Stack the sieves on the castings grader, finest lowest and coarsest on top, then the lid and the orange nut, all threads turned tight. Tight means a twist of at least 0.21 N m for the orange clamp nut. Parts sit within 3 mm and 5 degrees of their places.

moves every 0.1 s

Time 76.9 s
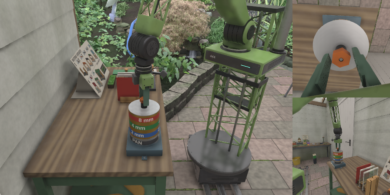C529 R494621454500600500537500407047e535456491

R500500500500459500500
R500500500500459500500
R500500500500459500500
R500500500500459500500
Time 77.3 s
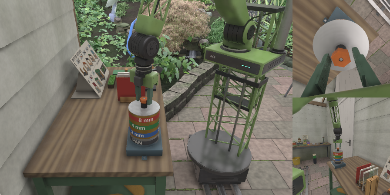C529 R494621454500600500584500446047e535456491

R500500500500459500500
R500500500500459500500
R500500500500459500500
R500500501500459500500
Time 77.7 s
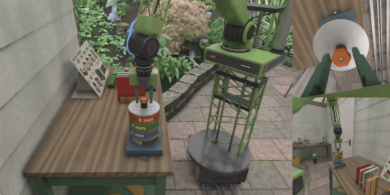C529 R494621454500600500600500505047e535456491

R500500501500459500500
R500500500500459500500
R500500499500459501500
R500500500500459501500
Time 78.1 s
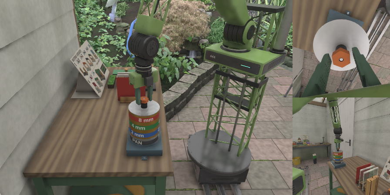C529 R494621454500600500583500555047e535456491

R500500500500459500500
R500500500500459500500
R500500500500460500500
R500500500500468500500
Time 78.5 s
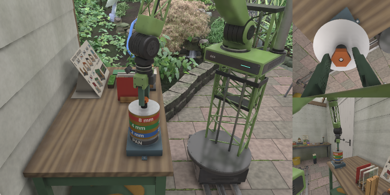C529 R494621454500600500536500593047e535456491

R500500500500478500500
R500500500500489500500
R500500500
hold
